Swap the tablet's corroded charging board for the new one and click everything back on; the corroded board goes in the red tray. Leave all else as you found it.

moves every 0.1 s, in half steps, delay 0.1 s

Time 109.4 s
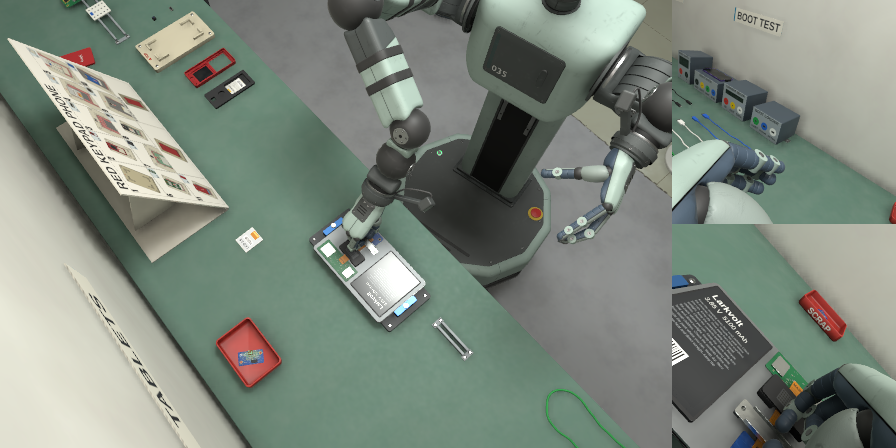C567 R510758352506600492426499433003t515527590i515548592m505538553r492535547e505671425 L577687339413549494486488598080t513510603i518411604m503411605r489410602e674669354

Rt503522487i505480485
hold
R502502503t503523486i504479484m500500499
Rr500501499
hold
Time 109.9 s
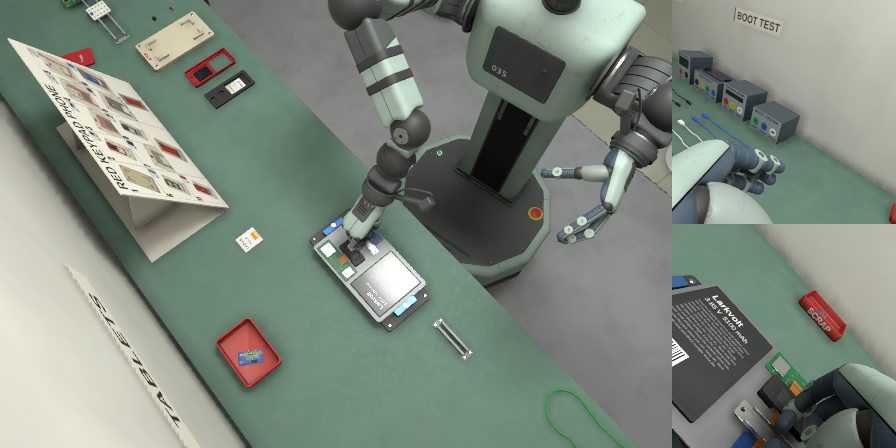C567 R510758352506599492426499433003t514527591i515548592m505538553r492536548e505671425 L577687340413549494487488598080t513510603i518411604m503411605r489410602e674669354

R499504503
R499506503
R499508503
R499512503
R499518503
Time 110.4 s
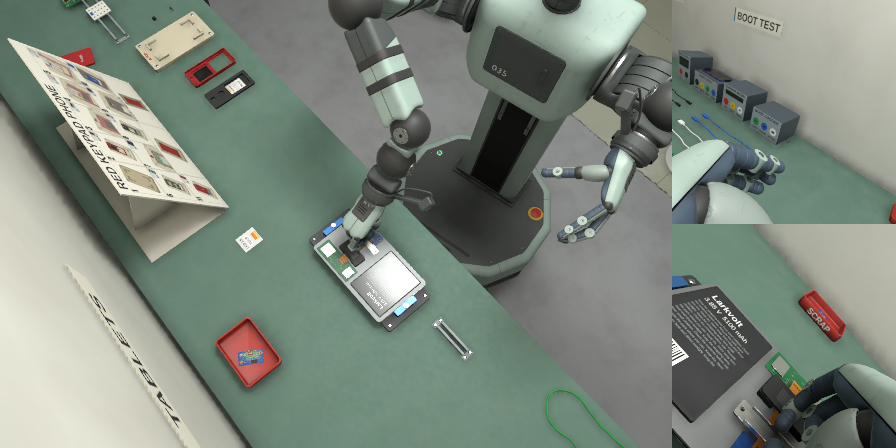C567 R510758353506599492426499433003t514528591i516548593m505538553r492537547e505671425 L577687340413549494487488598080t513510603i518411604m503411605r489410602e674669354

R499522503
R499526503
R499530503
R501532504
